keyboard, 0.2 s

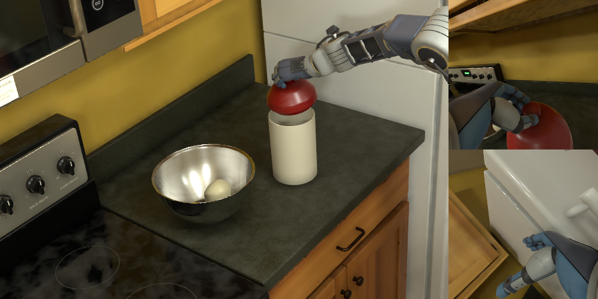R 455 628 1804, -97 -13 23, 24 -9 97, 81, tips 13 -10 103, 18 89 104, 3 90 105, -11 90 102. L 71 864 1680, -10 74 66, 99 12 2, 22, tips 13 -21 104, 18 -56 105, 3 -55 106, -10 -51 102. Camera 1163, -6 53 84, 99 10 0

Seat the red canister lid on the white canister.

L> s2 x15
